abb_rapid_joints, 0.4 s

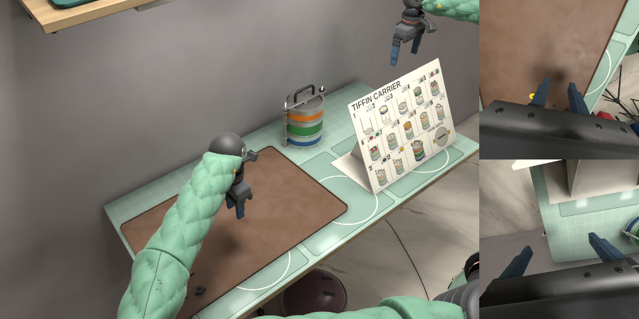R joints 111 69 -99 100 -81 100 -149, 732 -519 241, 0 0 -100, 1 100 0, 110. L joints 111 62 -108 120 -81 85 -38, 657 311 136, 0 -1 -100, -100 6 0, 36. Torso joints 539. Base. Camera 65 690 946, 61 -42 -67, -62 -78 -8
T_ROB_R: MoveAbsJ [111.4,69.5,-98.9,99.8,-80.8,99.5,-149.1], vmax, fine, tool0;
T_ROB_R: g_MoveTo 110.0;
T_ROB_L: MoveAbsJ [111.0,62.4,-108.0,120.1,-81.4,85.2,-37.5], vmax, fine, tool0;
T_ROB_L: g_MoveTo 35.7;
Set_torso [539.0];
Set_base [0.0,0.0,0.0];

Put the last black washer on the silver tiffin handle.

T_ROB_R: MoveAbsJ [111.4,69.4,-98.9,99.7,-80.8,99.5,-149.1], vmax, fine, tool0;
T_ROB_L: MoveAbsJ [111.2,73.5,-109.5,122.1,-84.6,87.2,-45.9], vmax, fine, tool0;
